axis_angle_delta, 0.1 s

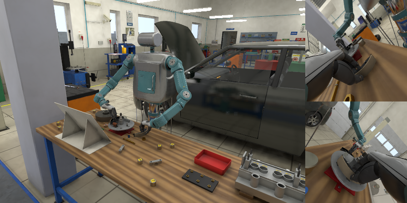R 441 -88 86, 0 36 -93, 1 93 36, 2, tips 15 39 125, 24 55 126, 6 56 126. L 394 204 29, -2 -35 -94, -3 94 -35, 15, tips 15 -32 125, 24 -61 126, 6 -62 125. Base. Camera 1418 1070 715, -75 -58 -31, -61 79 1

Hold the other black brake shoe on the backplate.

right position: 0.0 0.1 0.3; rotation: 0.99 0.05 -0.11 0.1; gripper: 0.0; thumb: 0.2 2.0 -0.8; index: -0.2 -0.9 -0.4; middle: -0.1 -0.9 -0.4
left position: 0.0 0.0 0.5; rotation: 0.52 0.47 0.72 0.3; gripper: 1.5; thumb: 0.0 0.0 0.0; index: 0.0 0.0 0.0; middle: 0.0 0.0 0.0
base: 0.0 0.0 0.0
